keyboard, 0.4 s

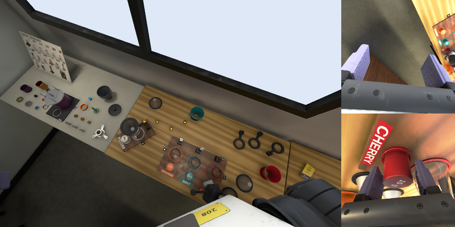R 243 911 -123, 25 97 8, -33 0 94, 58. L -438 341 -52, 0 100 0, 94 0 34, 94. Base. Head -20 69. Camera 963, 0 93 36, 100 0 0

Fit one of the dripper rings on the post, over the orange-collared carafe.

R> r15
